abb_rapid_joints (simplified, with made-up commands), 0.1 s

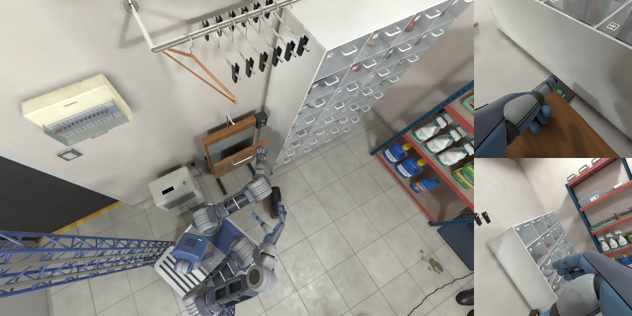R joints 10 -48 -12 103 47 60 37, 368 -100 1248, 50 85 -16, 87 -50 4, 81, tips 13 -10 103, 18 89 104, 3 90 105, -11 90 102. L joints -29 58 -20 112 57 -71 0, 794 169 632, 65 50 -57, -45 -35 -82, 0, tips 54 -80 67, 19 -68 88, 4 -70 93, -11 -65 88. Torso joints 245. Camera 214 -95 2008, 29 25 -92, 63 -78 -1
T_ROB_R: MoveAbsJ [10.2,-47.5,-12.5,102.8,47.1,59.8,37.5], v10, fine, tool0;
T_ROB_R: g_MoveTo 80.6;
T_ROB_R: Set_thumb [12.5,-10.3,103.3];
T_ROB_R: Set_index [17.8,89.0,104.3];
T_ROB_R: Set_middle [3.3,89.6,105.3];
T_ROB_R: Set_ring [-10.6,89.9,102.2];
T_ROB_L: MoveAbsJ [-28.5,58.2,-20.4,111.6,57.1,-71.3,-0.3], v10, fine, tool0;
T_ROB_L: g_MoveTo 0.0;
T_ROB_L: Set_thumb [54.2,-80.1,66.8];
T_ROB_L: Set_index [19.3,-67.6,87.9];
T_ROB_L: Set_middle [4.1,-70.4,93.1];
T_ROB_L: Set_ring [-11.2,-64.5,87.8];
Set_torso [245.4];

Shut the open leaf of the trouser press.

T_ROB_L: MoveAbsJ [-25.0,57.9,-22.0,108.6,56.1,-67.9,-1.6], v300, fine, tool0;
T_ROB_L: Set_thumb [54.2,-80.2,66.8];
T_ROB_L: Set_index [19.0,-68.0,88.1];
T_ROB_L: Set_middle [4.1,-70.0,92.7];
T_ROB_L: Set_ring [-13.0,-71.7,89.8];
